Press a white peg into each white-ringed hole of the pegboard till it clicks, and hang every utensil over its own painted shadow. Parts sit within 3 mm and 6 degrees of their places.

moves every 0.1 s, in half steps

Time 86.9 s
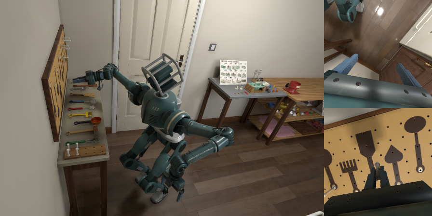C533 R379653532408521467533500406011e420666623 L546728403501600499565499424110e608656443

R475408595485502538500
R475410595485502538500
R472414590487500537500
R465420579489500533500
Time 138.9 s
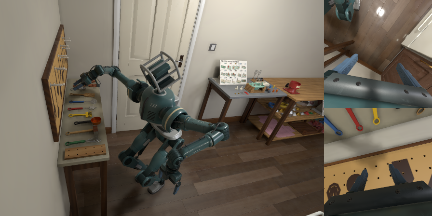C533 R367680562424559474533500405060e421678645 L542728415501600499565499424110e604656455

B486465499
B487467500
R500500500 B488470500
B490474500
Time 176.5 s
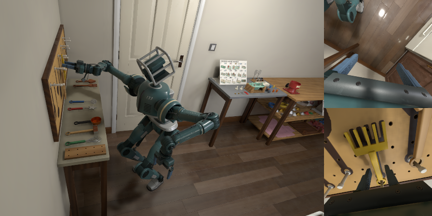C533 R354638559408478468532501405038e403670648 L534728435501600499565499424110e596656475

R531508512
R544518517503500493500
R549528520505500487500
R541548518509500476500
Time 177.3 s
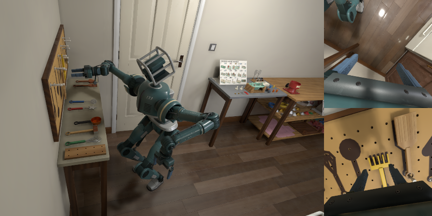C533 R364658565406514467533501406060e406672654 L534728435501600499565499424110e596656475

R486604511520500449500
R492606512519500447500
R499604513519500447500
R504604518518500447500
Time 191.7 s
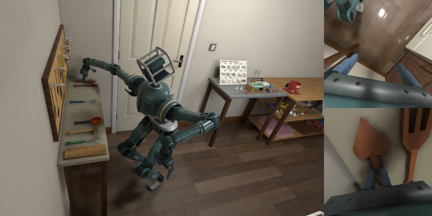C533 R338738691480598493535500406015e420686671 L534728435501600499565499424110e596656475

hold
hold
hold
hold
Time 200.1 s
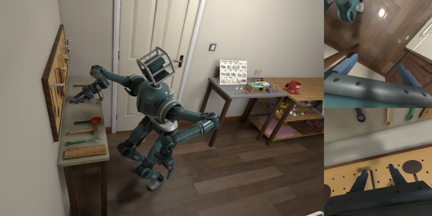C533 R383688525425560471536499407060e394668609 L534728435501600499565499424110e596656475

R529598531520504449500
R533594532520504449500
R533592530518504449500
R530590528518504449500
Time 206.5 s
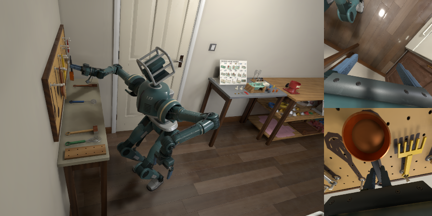C533 R354651585410469469532500405015e422685673 L534728435501600499565499424110e596656475

R476500491
R476500491498500502500
R476500491
R476502493
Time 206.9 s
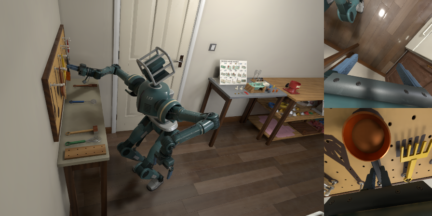C533 R349651584410468469532500405015e419685671 L534728435501600499565499424110e596656475

R480504494
R484506493
R489506496
R493504497
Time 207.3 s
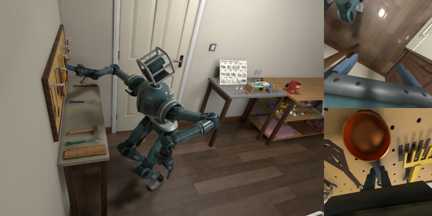C533 R345653582410468470532500405015e417685669 L534728435501600499565499424110e596656475

hold
hold
hold
R500500500500500500523
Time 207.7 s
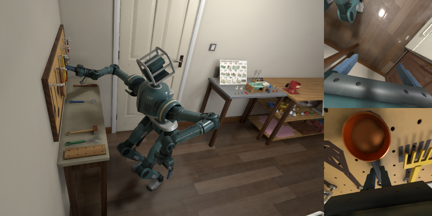C533 R345653582410468469532500405015e417685669 L534728435501600499565499424110e596656475

hold
hold
R500500500
hold
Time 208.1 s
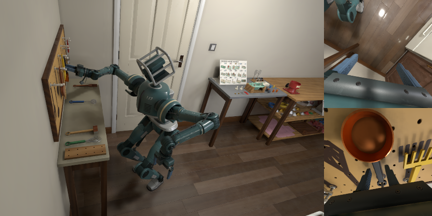C533 R345653582410468469532500405038e417685669 L534728435501600499565499424110e596656475

hold
hold
hold
hold
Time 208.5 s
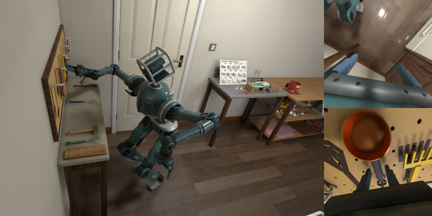C533 R345653582410468469532500405038e417685669 L534728435501600499565499424110e596656475

hold
hold
hold
hold
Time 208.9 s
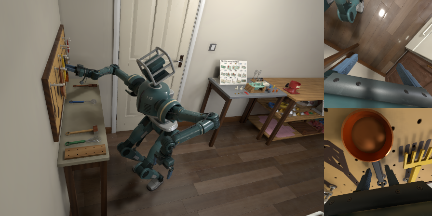C533 R345653582410468469532500405038e417685669 L534728435501600499565499424110e596656475

R515504505500500500522
R531510512
R542518516503500493500
R544528517506502482500
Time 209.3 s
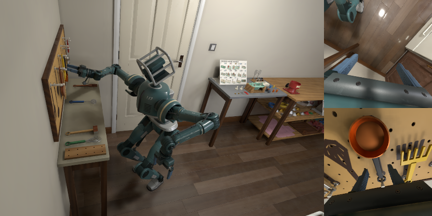C533 R350655584410470469532501405059e421685672 L534728435501600499565499424110e596656475

R538544516510504469500
R526560515512504461500e515506513
R510576510514504452500e505506505
R500584510516504448500e496500499
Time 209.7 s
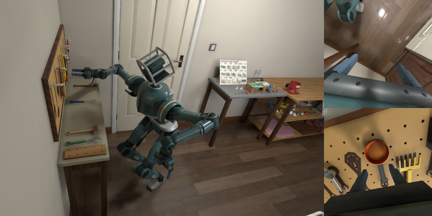C533 R356667587405497470530500404060e424686675 L534728435501600499565499424110e596656475

R494588509515504446500e490496492
R494590511515504444500e485498489
R497588513517504443500
R501586516515502444500
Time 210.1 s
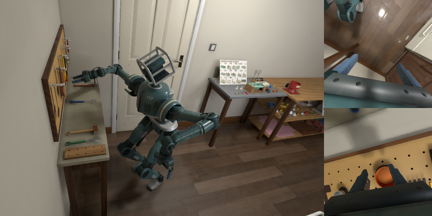C533 R355683589409532474527499404060e422685673 L534728435501600499565499424110e596656475

R508584519515500444500
R511582522515500444500
R515580523515500444500
R518578527515498446500
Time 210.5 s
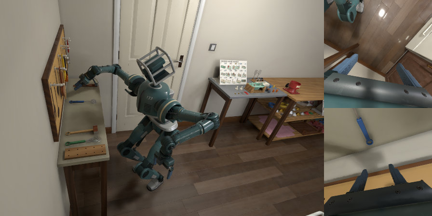C533 R357703594433572481526499404060e420685671 L534728435501600499565499424110e596656475

R520576528517498445500
R519574525517498445500
R516568517514496452500
R511558512512496459500
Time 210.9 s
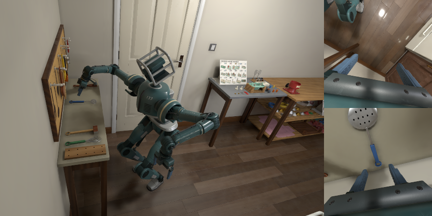C533 R360718599465593489528499404060e416684668 L534728435501600499565499424110e596656475

R506546509510498471500
R503536504506500482500
R500522500504500491500
hold
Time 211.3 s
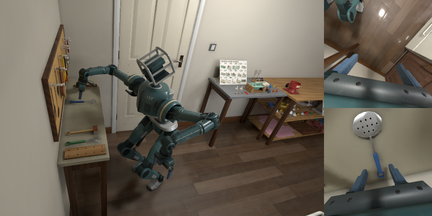C533 R361725600480598493529500404060e413685665 L534728435501600499565499424110e596656475

R500500500500500500500
hold
R498500500500500500484
R496510499
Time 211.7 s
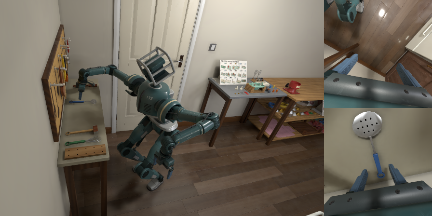C533 R361726600480598494529500404060e413685665 L534728435501600499565499424110e596656475

R494520499500502500500
R494532499
R494542499498502502500
R496544499
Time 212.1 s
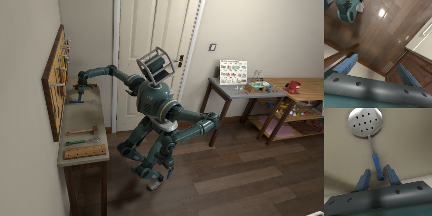C533 R360732600480598494528500404044e413685665 L534728435501600499565499424110e596656475

R498536500
R500528500500500500500
R500520500
R500512500
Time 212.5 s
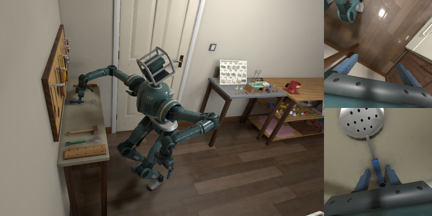C533 R359738600480598494528500404044e413686665 L534728435501600499565499424110e596656475

hold
hold
R500502500500500498460
R500500500500500498460
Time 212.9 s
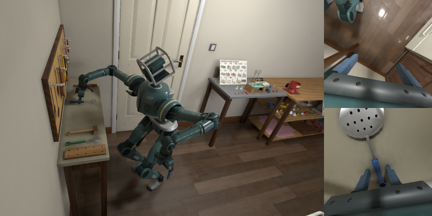C533 R359738600480598494528500404041e413686665 L534728435501600499565499424110e596656475

R500498498500500500460
hold
hold
hold
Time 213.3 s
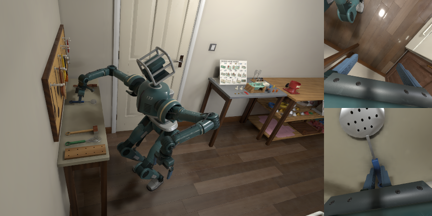C533 R359738599480598494528500404015e413686665 L534728435501600499565499424110e596656475

hold
hold
R500484500
R500466500
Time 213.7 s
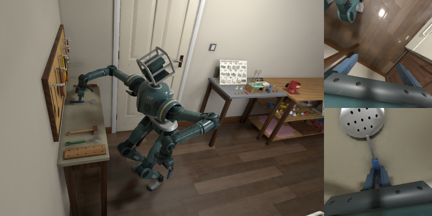C533 R359738600480598494528500404015e413686665 L534728435501600499565499424110e596656475

R501448496498500502500
R504438489497502507500
R514434468495506517500
R522436448493510526500
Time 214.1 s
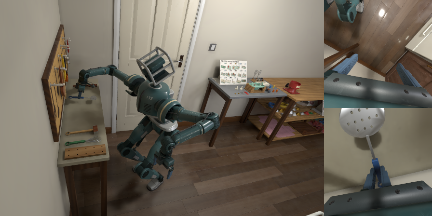C533 R361725597474596493526500403015e413685664 L534728435501600499565499424110e596656475

R530444430492512530500
R535452421492512532500e475490468
R540456416493510534500e468486456
R543456415493510534500e459484443
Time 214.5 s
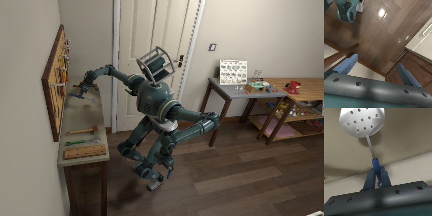C533 R368714581451587491518499402015e408683658 L534728435501600499565499424110e596655475

R545452415493510536500
R545448415493508536500
R545444413494506538500
R545440413494504538500e461466384
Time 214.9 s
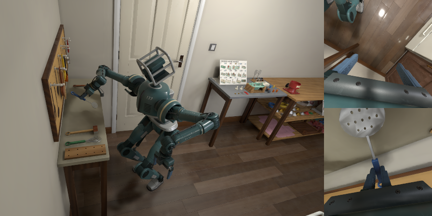C533 R376705565432573490513499401015e398679639 L534728435501600499565499424110e596656475

R542442420495502536500e477446388
R539444424497500533500e493426397
R537442423497498533500e508414400
R538436416495498536500e523402397
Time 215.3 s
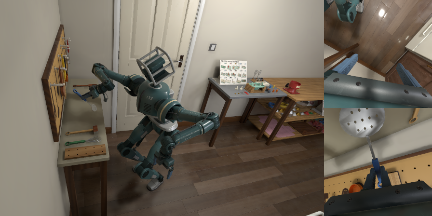C533 R386691546414550489512499401015e395665617 L534728435501600499565499424110e596656475

R539432412496496538500e540396398
R536430409496492538500e557396404
R534430407494490538500e570402416
R528428408494490538500e572422424
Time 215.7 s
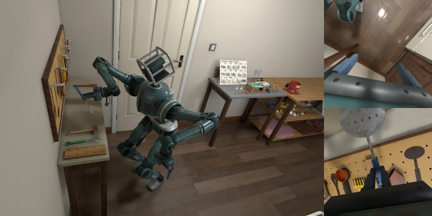C533 R393677527404524484516499401015e406644596 L534728435501600499565499424110e596656475

R523428407493488536500e561452430
R517430405493486536500e548474437
R506432403491484537500e539486445
R496434405491484535500
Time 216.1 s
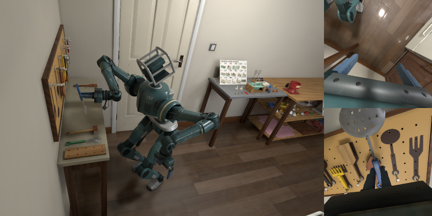C533 R397662507403497475525499403015e418636583 L534728435501600499565499424110e596656475

R478446417494486528500
R463462432494490522500
R458480456497494513500e501510485
R462494475499496506500
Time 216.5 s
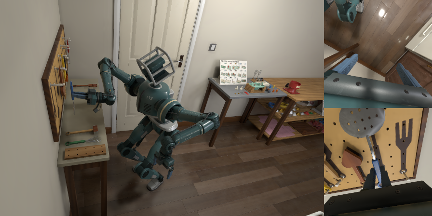C533 R391653493407479469532499405015e420638576 L534728435501600499565499424110e596656475

R478500490
hold
R498500500
hold
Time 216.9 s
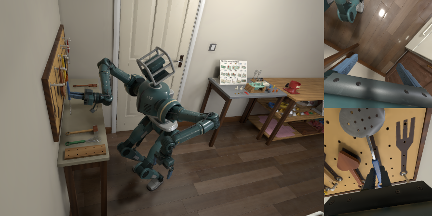C533 R388653491408479468533500405015e420638576 L534728435501600499565499424110e596656475

R496500501
R489502496500502502500
R480502492
R475502489500500502500
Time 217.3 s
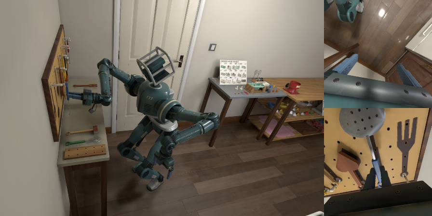C533 R386653491407478469532501405015e419639576 L534728435501600499565499424110e596656475

R473500489
R474500491
R476502493
R480504494e499504496
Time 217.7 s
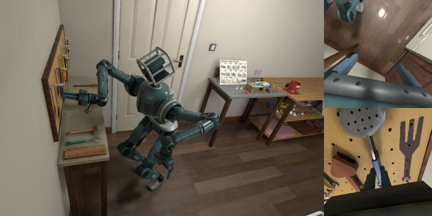C533 R381653489408478469532501405015e418641576 L534728435501600499565499424110e596656475

R482506494e501502496
R491506496
R496506499
hold
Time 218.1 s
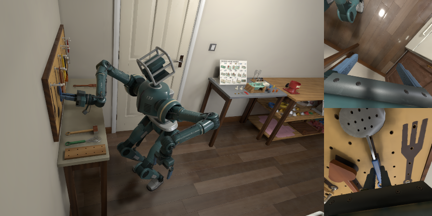C533 R378654488408478469532501405015e418642575 L534728435501600499565499424110e596656475

hold
R498502500500500500523
hold
hold
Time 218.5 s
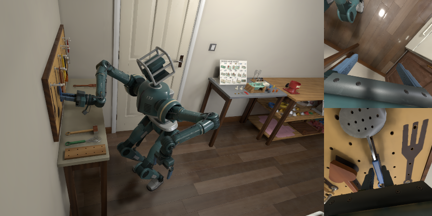C533 R378655488408477469532501405027e418642575 L534728435501600499565499424110e596656475

hold
hold
hold
hold
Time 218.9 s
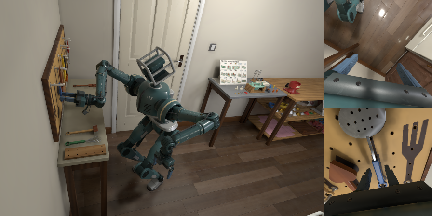C533 R378655488408478469532501405038e418642575 L534728435501600499565499424110e596656475

hold
hold
hold
hold
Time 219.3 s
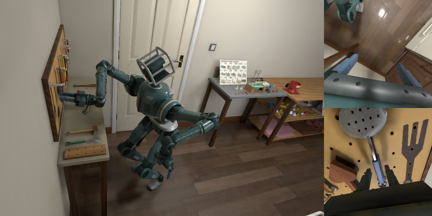C533 R378655488408478469532501405038e418642575 L534728435501600499565499424110e596656475

hold
hold
hold
R515502503500500500522
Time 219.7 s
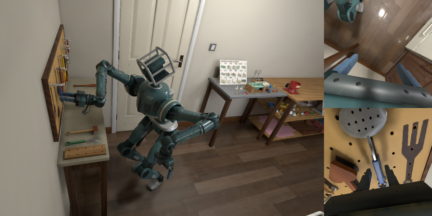C533 R378655488408478469532501405038e418642575 L534728435501600499565499424110e596656475

R529508510
R542516516501500494500
R544524517505502485500
R540538516509504474500e503494504
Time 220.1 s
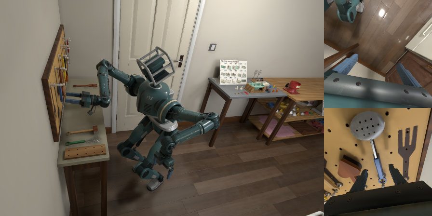C533 R386658491407483468532500405060e418641575 L534728435501600499565499424110e596656475

R528554517513504465500e497500505
R513570514515504456500e486510509
R499582515516504450500e476520511
R495586513516504448500e472526512
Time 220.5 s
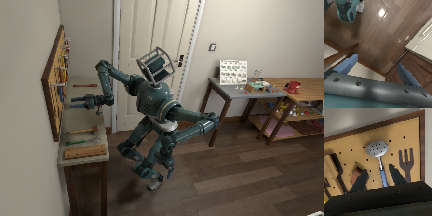C533 R389672494405514471530501404060e415643577 L534728435501600499565499424110e596656475

R495586513516502448500e470530514
R497584515516502448500e469532517
R500584518516500448500e469532519
R505582523516500448500e470532521
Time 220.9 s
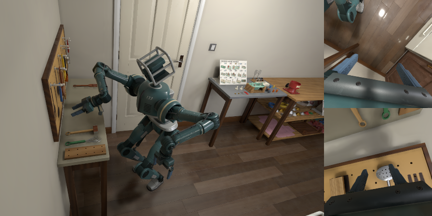C533 R388689497418551476529501404060e409649580 L534728435501600499565499424110e596656475

R507582525516500448500e470536523
R507580525516498448500e470540523
R508580527516496448500e472542522
R508576527516496448500
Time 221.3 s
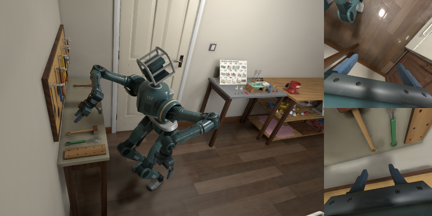C533 R390706502443580482530500405060e403657585 L534728435501600499565499424110e596656475

R508574527516496450500
R504566520515498456500
R502558512513498463500
R501548506509498474500
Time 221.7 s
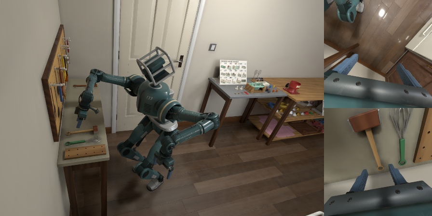C533 R391721506473596491532500405060e399667586 L534728435501600499565499424110e596656475

R501536504505498483500
R500520502502498491500
hold
hold
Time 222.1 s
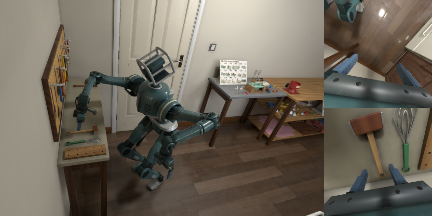C533 R391726507481598493534499406060e398670586 L534728435501600499565499424110e596656475

hold
R497510496500500500484
R493522495
R491536496e500510492
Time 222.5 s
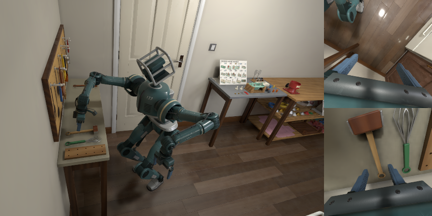C533 R390728506481598493534500406051e398671585 L534728435501600499565499424110e596656475

R493542495500498502500
R497542496
R500538498
R500528500
